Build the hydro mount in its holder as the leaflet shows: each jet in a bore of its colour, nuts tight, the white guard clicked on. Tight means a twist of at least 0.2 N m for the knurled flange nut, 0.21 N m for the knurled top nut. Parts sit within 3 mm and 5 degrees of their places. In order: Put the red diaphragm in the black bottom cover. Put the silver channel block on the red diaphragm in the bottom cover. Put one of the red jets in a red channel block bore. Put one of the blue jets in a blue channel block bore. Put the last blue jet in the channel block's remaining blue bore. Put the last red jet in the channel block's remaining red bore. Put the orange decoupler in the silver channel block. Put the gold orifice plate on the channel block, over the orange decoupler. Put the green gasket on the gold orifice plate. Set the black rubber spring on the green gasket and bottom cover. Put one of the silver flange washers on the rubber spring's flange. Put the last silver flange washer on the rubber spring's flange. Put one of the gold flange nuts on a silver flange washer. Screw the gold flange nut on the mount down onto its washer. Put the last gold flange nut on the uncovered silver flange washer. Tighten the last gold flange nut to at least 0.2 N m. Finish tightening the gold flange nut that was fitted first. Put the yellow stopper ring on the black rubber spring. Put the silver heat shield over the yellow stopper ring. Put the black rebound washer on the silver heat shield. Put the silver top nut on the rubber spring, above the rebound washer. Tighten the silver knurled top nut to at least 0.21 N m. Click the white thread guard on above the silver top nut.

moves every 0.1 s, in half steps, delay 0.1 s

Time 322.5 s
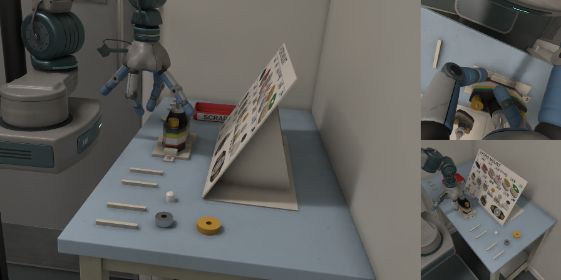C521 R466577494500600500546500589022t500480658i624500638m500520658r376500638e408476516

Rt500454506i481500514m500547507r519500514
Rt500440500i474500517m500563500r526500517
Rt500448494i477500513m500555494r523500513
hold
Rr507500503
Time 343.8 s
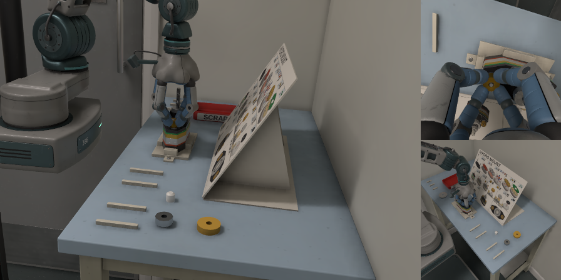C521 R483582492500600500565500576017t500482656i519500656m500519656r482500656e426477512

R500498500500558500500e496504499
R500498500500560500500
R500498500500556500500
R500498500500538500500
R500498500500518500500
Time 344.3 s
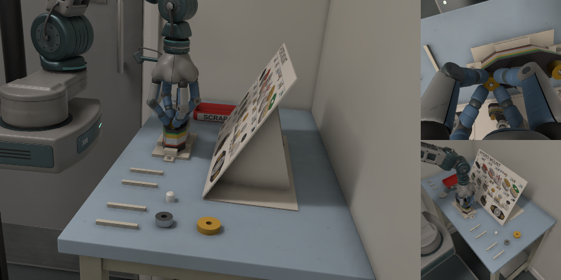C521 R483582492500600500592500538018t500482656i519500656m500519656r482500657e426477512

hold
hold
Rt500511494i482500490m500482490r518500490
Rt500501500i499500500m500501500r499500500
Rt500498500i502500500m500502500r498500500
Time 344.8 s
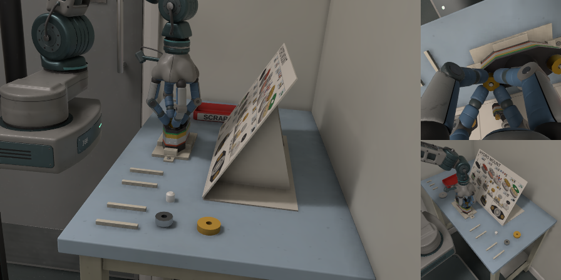C521 R483582492500600500593500536019t500481656i520500657m500520657r481500657e426477512

Rt500496500i504500500m500504500r496500500
hold
hold
R501500501i502500500
Ri503500500
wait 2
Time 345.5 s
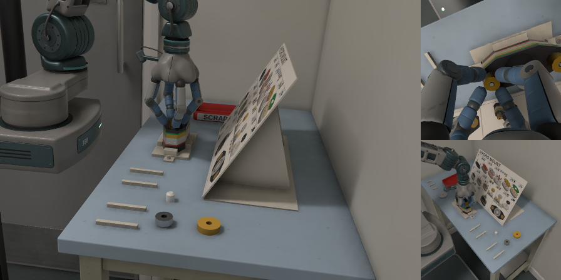C521 R483582492500600500594500534027t500477656i522500656m500523657r477500657e426477512

R501478501i503500501
R501456501
R500430500r498500500
R500414503t500498501i502500501m500501501r499500500
R501414513500492500500i500500501r499500501
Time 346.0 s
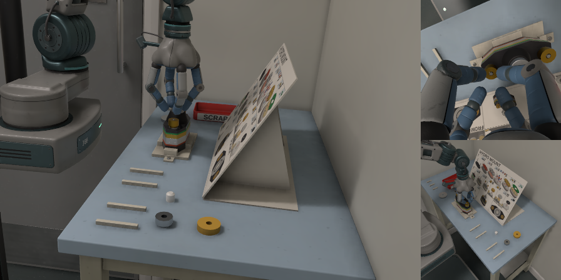C521 R483568492501600500594499534028t500477656i525500657m500524657r476500657e420476514

R503430523500482503500
R504458535500472503500
R505484548501466501500i499500500
R505500554500462500500
R505504554500462500500
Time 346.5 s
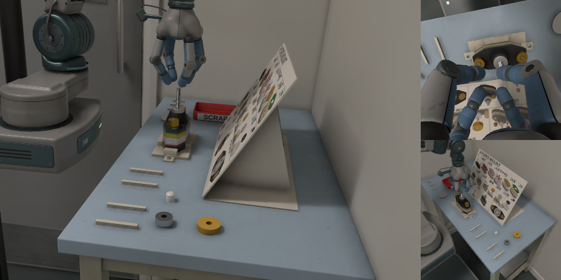C521 R484559501500600500585500553030t500475657i525500658m500525658r476500658e416476516

R505504554500462500500
R505504554501462501500
R504510550501464501500
R505524542501470499500
R503554528501480499500
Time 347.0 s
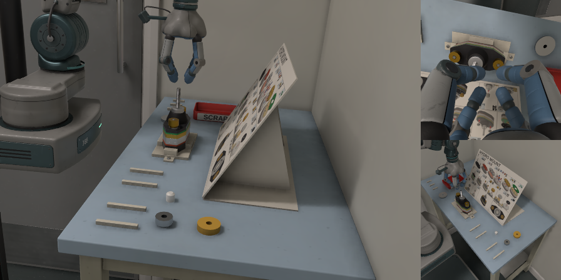C521 R486562516500600500561500579030t500475657i525500658m500525658r476500658e416476517

R501578516500488500500
R500578506
R500560500
R499532499501500499500
hold
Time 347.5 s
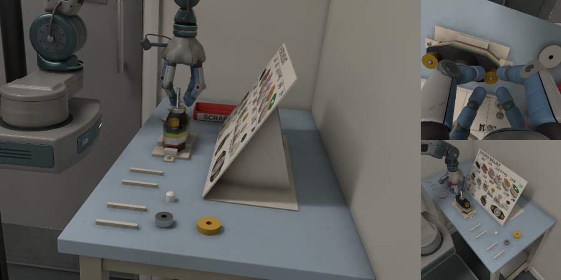C521 R486578518500600500556500583030t500475657i525500658m500525658r476500658e423477517

hold
hold
hold
R503510500
R503518500
R503520500
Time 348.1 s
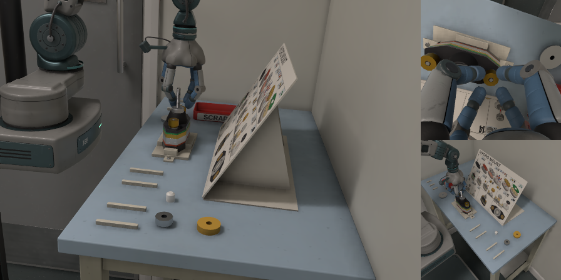C521 R486579518500600500556500583030t500475657i525500658m500525658r476500658e424477517

R500516500
hold
hold
hold
Rt500504500i495500500m500495500r506500499
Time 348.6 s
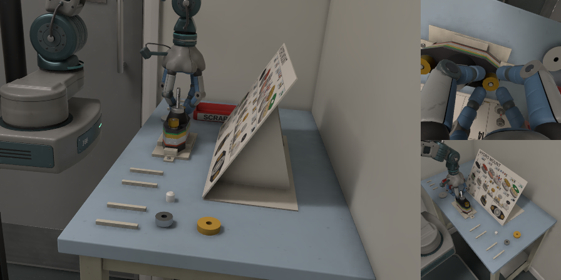C521 R486582518500600500556500583030t500475657i525500658m500525658r476500658e425478517

hold
Rt500505500i495500500m500495500r506500500
Rt500505500i499500500m500499500r500500499
Rt500504498i492500496m500492496r508500496
Rt500513493i478500488m500478488r522500488
Rt500520487i467500478m500466478r534500478
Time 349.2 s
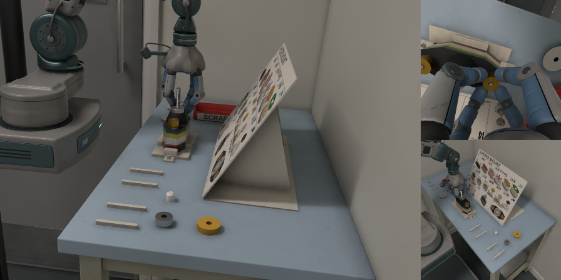C521 R486582518500600500556500583021t500480657i520500657m500520657r480500657e425478517

Rt500522486i465500476m500464476r535500476
R500500500500514500500t500521487i466500477
R500498500500536500500
R500498500500552500500r534500477e497504503
R500498500500556500500
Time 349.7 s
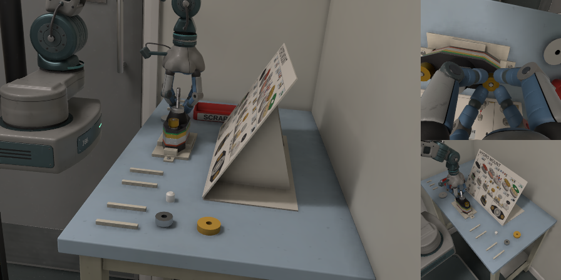C521 R486582518500600500573500569018t500481656i519500657m500519657r482500656e425478517

R500498500500558500500
R501498499500558500500t500518490i470500481m500469480r530500481
R500498500500546500500t500520489i467500478m500467477r533500478
R500498500500524500500
hold
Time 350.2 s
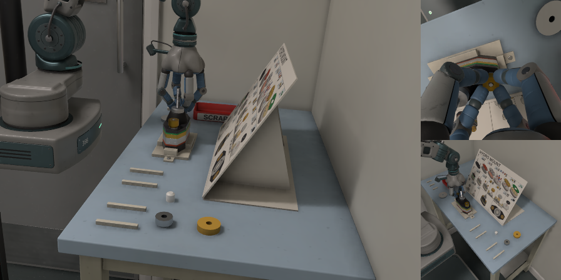C521 R486582518500600500594500535017t500482656i518500656m500518657r482500656e425478517

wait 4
R501496499
hold
hold
Rt500510495i482500490m500482490r518500490
Rt500501500i499500500m500501500r499500500
Rt500498500i502500500m500502500r498500500
R500498500t500496500i504500500m500504500r496500500
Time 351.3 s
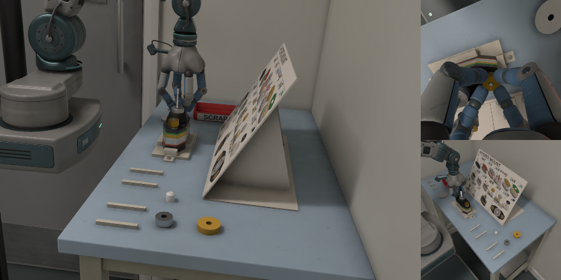C521 R486582518500600500594500535020t500480656i520500657m500520657r480500657e425478517

Ri502500499
hold
Ri502500500m500503500r498500500
Rt500499500r498500500
hold
Ri501500500
Rt500500501i501500500r498500501
hold
Rr497500501
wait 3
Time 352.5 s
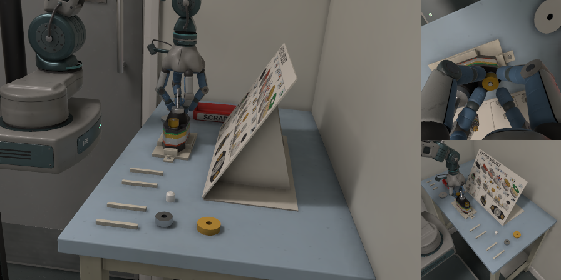C521 R486582518500600500594500534030t500476657i525500657m500525657r476500657e425478517

R500502497
hold
Rr497500501
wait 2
R499500499500466500500
R499500499500432500500
R500500500500416500500t500499500r499500501
R501500501500420500500i501500500r501500500
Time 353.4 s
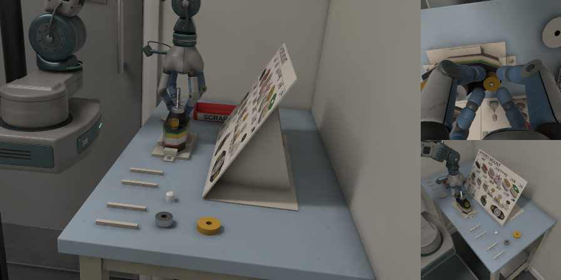C521 R486582518500600500574500567030t500476657i525500657m500525657r473500658e425478517

R500500500500448500500t500498501m500501501
R500500500500480500500
Rt500499500
Rt500505500i496500501m500495500r505500500
hold
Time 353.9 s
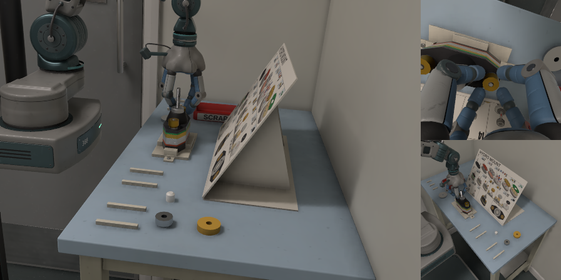C521 R486582518500600500556500583031t500476657i525500657m500525658r475500658e425478517

Rt500505500m500494500r505500500
Rt500505500i495500500m500494500r505500500
Rt500501500i494500500m500497500r505500500
Ri497500500m500500499r503500500
Rt500510495i486500493m500485492r513500493
Rt500519489i473500483m500472483r526500483
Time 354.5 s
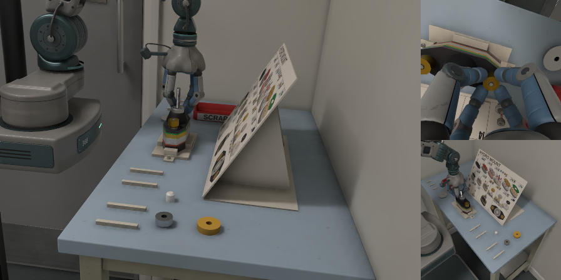C521 R486582518500600500557500582022t500480658i521500659m500521658r480500658e425478517

R500500500500504500500t500525485i464500475m500463475r535500475
R500498500500522500500m500464476
R500498500500544500500i466500476
R500498500500556500500
R500498500500560500500
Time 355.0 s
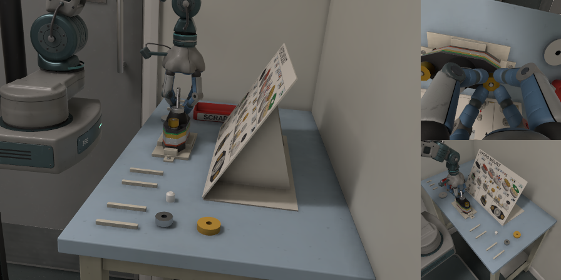C521 R486582518500600500572500570018t500482657i519500657m500519657r482500657e426478517

R500498500500560500500
R500498500500556500500
R500498500500538500500
hold
hold
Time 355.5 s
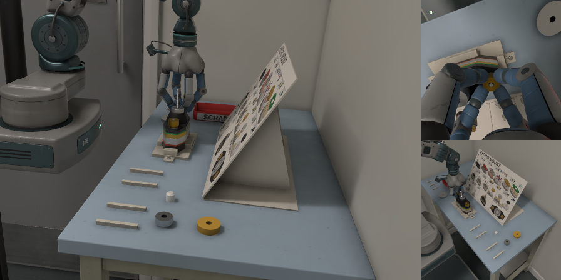C521 R486582518500600500594500535018t500482657i519500657m500519657r482500657e426478517

hold
Rt500512494i481500490m500481490r518500490
Rt500499500i501500500m500501500r499500500
Rt500498500i502500500m500502500r498500500
Rt500496500i504500500m500504500r496500500
Rt500495500i505500500m500505500r495500500
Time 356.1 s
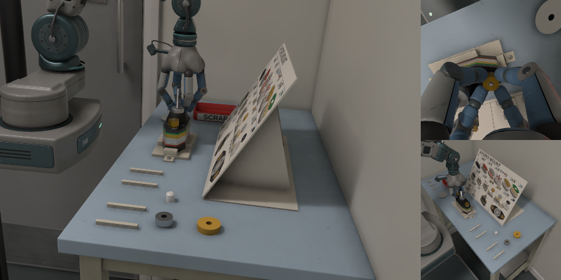C521 R486582518500600500594500534023t500479657i522500658m500521658r479500657e425478517

Rt500494500i505500499m500505500r494500500
Rt500497500i503500500m500503500r494500500
Rr494500500
Rr494500501
R500500497
hold
Rr495500502
hold
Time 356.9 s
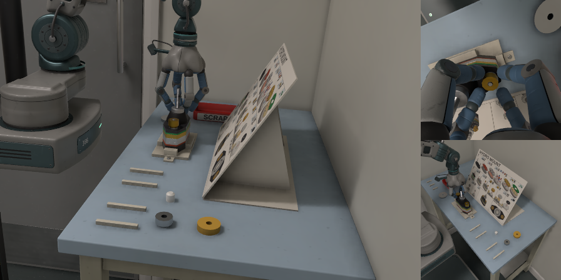C521 R486582518500600500594500534033t500474657i526500658m500526657r474500656e426478517

R499500499500494500500e496506501
R500500497500466500500r496500502e496504501
R499500499500434500500
R501500499500418500500r500500501
R500500500500420500500r503500500
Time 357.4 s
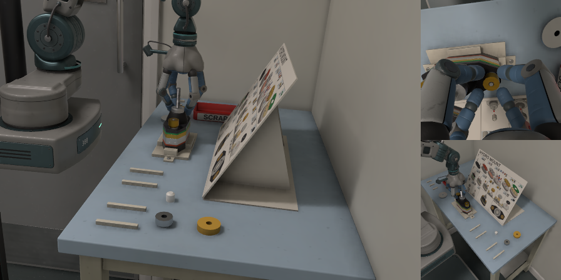C521 R486582518500600500574500568033t500474657i526500658m500526657r470500659e425478517

R500500500500448500500r503500499
Rr503500499
hold
R501500499t500504501i494500500m500495500r506500500
hold
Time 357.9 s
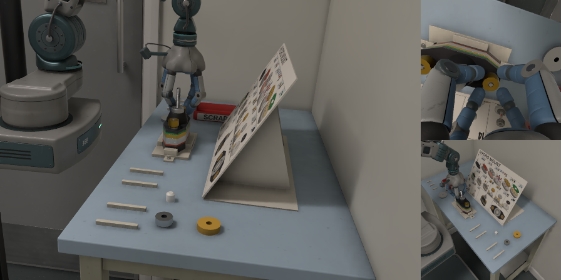C521 R486582518500600500556500583031t500475657i525500658m500525658r475500658e425478517

Rt500505500i494500500m500495500r506500500
Rt500506500i494500500m500495500r506500500
Rt500506500i499500500m500499500r506500500
Rt500504498i492500496m500493497r508500496
Rt500513492i477500487m500479488r521500487
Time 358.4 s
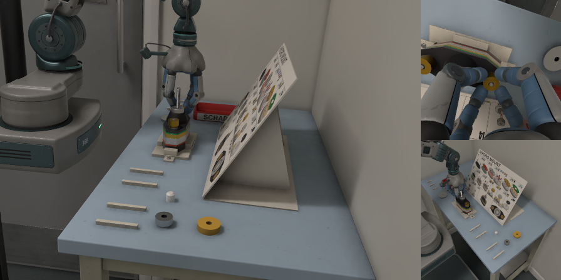C521 R486582518500600500557500582022t500480659i521500659m500522658r480500659e425478517

Rt500520487i466500478m500467479r532500478
R500500500500504500500t500516491i472500484m500474485r526500484
R500498500500522500500
R500498500500544500500
R500498500500556500500
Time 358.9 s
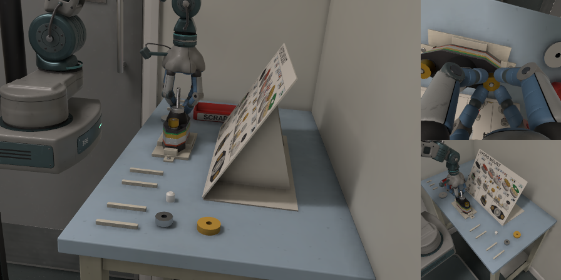C521 R486582518500600500569500573019t500482657i520500657m500520657r482500657e425478517

R500498500500554500500t500516491i472500483m500473484r527500484
R501498499500534500500t500518490i469500481m500471482r530500481
R501498499500514500500t500520488i467500478m500468479r533500478
Rt500521487i465500476m500467477r534500476
hold
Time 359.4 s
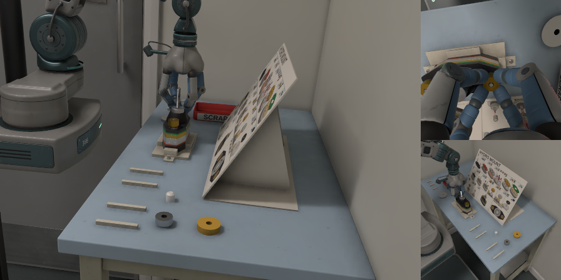C521 R486582518500600500584500554017t500482656i519500657m500519656r482500657e426478517

Rt500521488
Rt500511495i481500490m500482491r518500490
Rt500500501i500500501m500500501r500500501
Rt500498500i502500500m500502500r498500500
Rt500496500i504500500m500504500r496500500
Rt500496499i503500499m500504499r496500499
hold
Rt500499500i503500500r497500500
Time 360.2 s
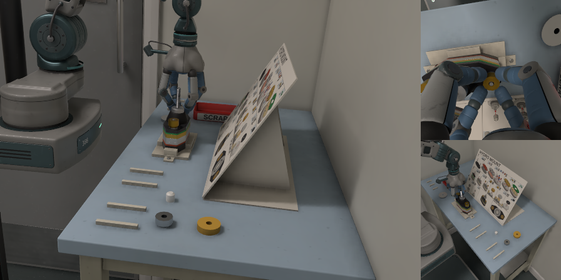C521 R486582518500600500585500553027t500477656i523500658m500523657r478500657e426478517

Rt500499500r497500500
Rt500498501i502500500m500501501
Rm500501501
hold
Rm500501500
hold
R500496500
R500480500t500499500
R500458500
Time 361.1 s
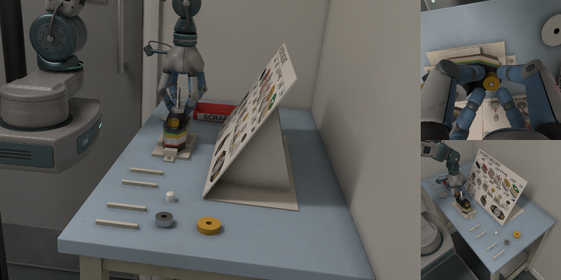C521 R486581518500600500585500553032t500475657i526500658m500526657r474500657e425478517

R500432494
R503414489t500494500i506500500m500506500r493500500
R506418472t500491500i510500500m500510500r490500500
R509434452t500492500
R515460424m500505500
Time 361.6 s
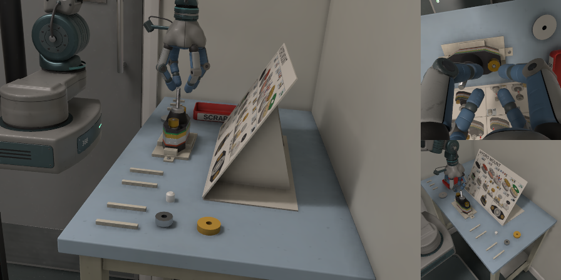C521 R487564515500600500585500553042t500469657i530500658m500530657r470500657e418476517

R521482401
R522500391500498500500
R522510391
R521518393e551508469
R521524393e554512461
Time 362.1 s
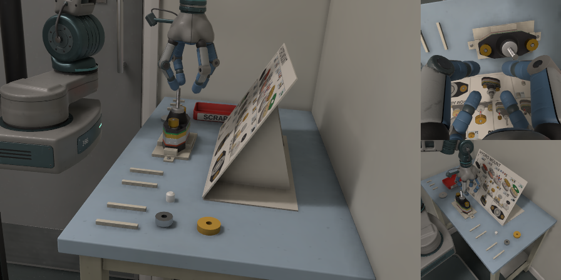C521 R492560488500600501585499553051t500465657i536500658m500535658r465500657e429477511

R518526393
R521526393
R522528394497498500500
R521528393
R521526393
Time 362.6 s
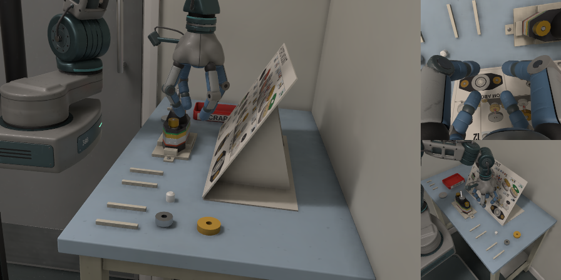C521 R497567463500600500584500554051t500465657i536500658m500535658r465500657e441479502

R521526393500500500500
R520526394
R520528394
R521530396499498499500e545538428
R521534398e545540426
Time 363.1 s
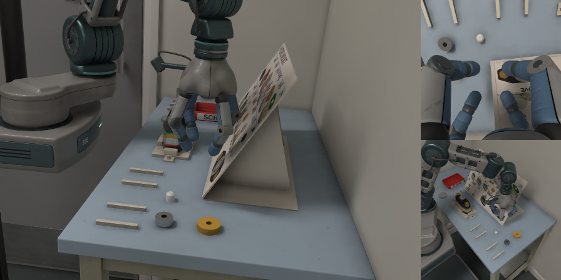C521 R503574432499600501584500555051t500465657i536500658m500535658r465500657e459487480

R516550414e540536433
R514564428e535540438
R510562448
R506548466
R504528484
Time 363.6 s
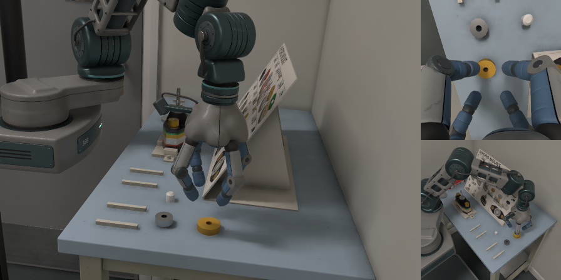C521 R507588412499600501583500555051t500465657i536500658m500535658r465500657e467497465

hold
hold
hold
hold
R500512500
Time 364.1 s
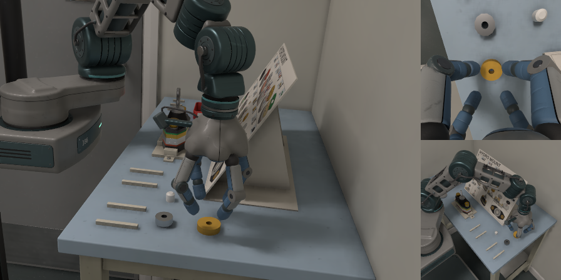C521 R508590411500600500583500555051t500465657i536500658m500535658r465500657e468497464

R499524501
R499536501
R500538500
R500532500
R500524500
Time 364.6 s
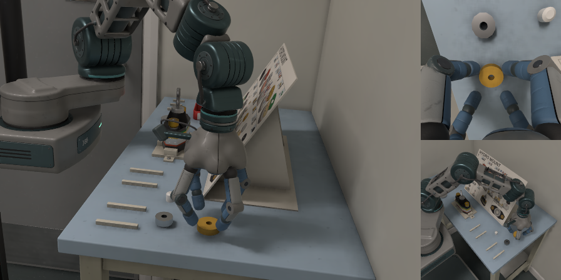C521 R507598411500600500583500555051t500465657i536500658m500535658r465500657e469500462

hold
hold
R500500500
Rt500505500i495500500m500495500r504500500
hold
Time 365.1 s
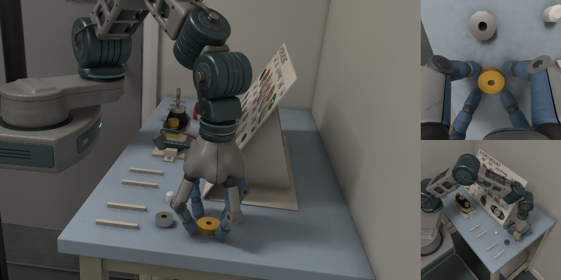C521 R507600411500600500583500555051t500465657i536500658m500535658r465500657e469501462

Ri495500500m500495500
Rt500505500i495500500m500495500r504500500
Ri495500500m500495500r504500500
Rt500505500i495500500m500495500
Rt500500501i494500500m500498500r504500501
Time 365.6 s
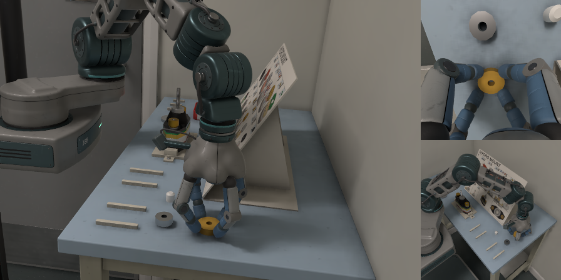C521 R507600411500600500583500555036t500473658i528500658m500528658r471500657e469501462

Rt500499500i500500499m500500499r504500501
Ri500500499m500500499r504500500
Rt500505498i493500497m500494498r503500498
Rt500508497i487500496m500489496r508500496
Rt500509497i485500495m500487495r510500495
Ri487500495
